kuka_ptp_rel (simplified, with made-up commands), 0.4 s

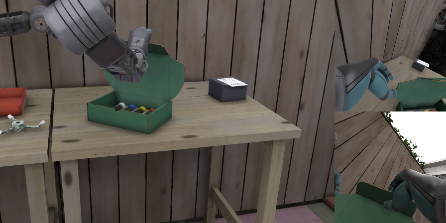R joints 4 50 -46 98 41 39 6, 498 -155 253, 69 62 -36, 36 13 92, 32, tips 14 24 125, 20 72 125, 4 70 125, -13 73 121. L joints -9 16 -29 115 -12 -47 83, 475 51 195, 33 -62 -71, -89 -46 -1, 28, tips 15 -25 124, 21 -68 126, 4 -68 125, -12 -69 122. Torso joints 559. Base. Camera -288 -1057 458, 67 65 -34, 70 -71 3

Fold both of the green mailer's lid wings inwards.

R: PTP_REL {A1 -11.30, A2 1.31, A3 17.14, A4 15.76, A5 16.72, A6 -26.57, A7 -11.78}
R: GRIP(30.9)
R: SET_index({index_x 0.8, index_y -7.0, index_z 1.4})
R: SET_middle({middle_x 0.0, middle_y -1.5, middle_z 0.0})
R: SET_ring({ring_x -0.3, ring_y -1.4, ring_z 0.2})
L: PTP_REL {A1 0.83, A2 -0.81, A3 -0.28, A4 -0.95, A5 -0.26, A6 -0.12, A7 -0.14}
L: GRIP(28.3)
